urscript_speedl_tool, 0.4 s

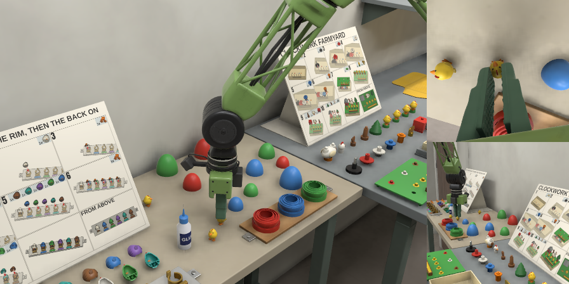R 26 680 922, 0 100 1, 9 -1 100, 11. Base. Camera 699, 1 47 88, 100 -1 0

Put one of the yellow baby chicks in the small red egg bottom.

speedl(in_tool([0.000, 0.000, -0.003, 0.00, 0.00, 0.00]), a=5)
rq_move(233)
set_base([0.000, 0.000, 0.000])
